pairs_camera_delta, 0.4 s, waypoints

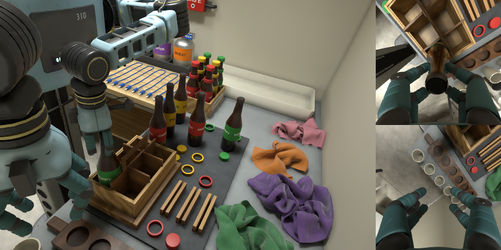R -189 114 317, -11 80 59, 90 -17 40, 43, tips 19 -29 131, 19 30 131, -19 30 131, -19 -29 131. L -220 58 570, -12 79 59, 47 57 -67, 22, tips 19 18 130, 19 -21 131, -19 -5 126, -19 5 126. Base. Camera 608, 11 -80 -59

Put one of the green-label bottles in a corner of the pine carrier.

R: position x=+0 y=+0 z=+0 grip=-1 index index_x=+0 index_y=+0 index_z=+0 middle middle_x=+0 middle_y=-1 middle_z=+0 ring ring_x=+0 ring_y=-1 ring_z=+0 | L: position x=+0 y=+2 z=+2 rotation rx=+0.0 ry=+0.0 rz=-0.1 grip=+7 thumb thumb_x=+0 thumb_y=+5 thumb_z=+0 index index_x=+0 index_y=-5 index_z=+0 middle middle_x=+0 middle_y=-5 middle_z=+0 ring ring_x=+0 ring_y=+5 ring_z=+0 | base forward=+0 left=+0 turn_left=+0.0
